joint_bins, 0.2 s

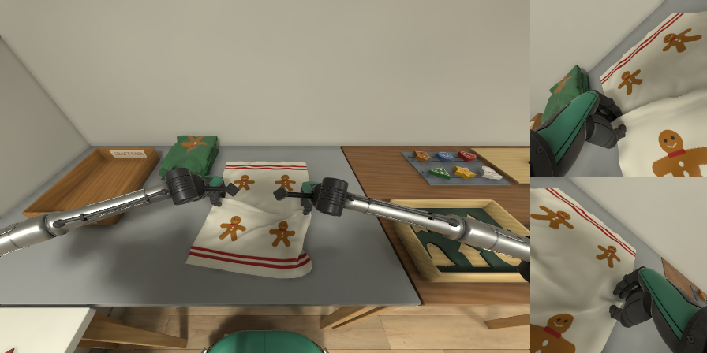R joints 64 50 -79 120 26 -78 79, 484 -128 15, 3 0 -100, 100 -9 3, 20, tips 15 30 123, 21 64 125, 4 66 125, -13 64 122, -28 66 109. L joints 64 55 -76 116 33 -65 64, 509 149 13, 2 -2 -100, -100 8 -3, 9, tips 16 -38 122, 21 -61 124, 4 -64 124, -13 -61 122, -28 -63 110. Torso joints 227. Base. Head 0 36. Camera 149 0 481, 71 0 -70, 0 -100 0

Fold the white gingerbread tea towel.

128 128 128 128 128 128 128 0 129 138 124 128 123 126 128 125 127 128 128 128 128 127 128 128 128 128 128 128 128 128 26 128 126 128 128 128 128 128 128 128 128 128 128 128 128 128 128 128 128 128 128 128
